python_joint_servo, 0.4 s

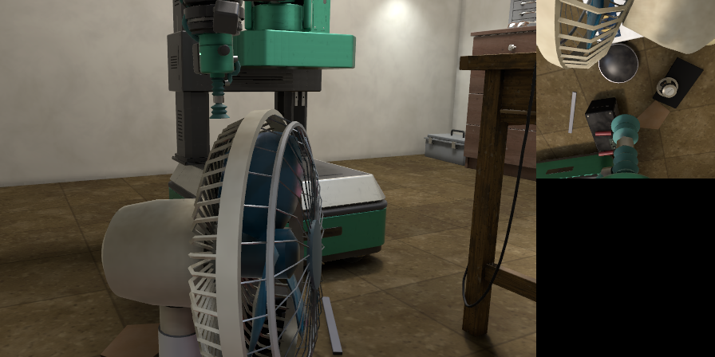R joints 33 82 218 130 2 -82 -34, 739 -446 456, 2 3 -100, 0 -100 -3, 40. Torso joints 258. Camera 1303 -666 500, -87 44 -19, 45 89 1
arm.servo_j([0.584, 1.439, 0.218, 0.130, 0.039, -1.438, -0.588])
arm.gripper.move(0.040)
torso.move(0.258)

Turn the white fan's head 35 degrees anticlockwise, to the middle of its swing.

arm.servo_j([0.643, 1.440, 0.260, 0.174, 0.058, -1.437, -0.650])
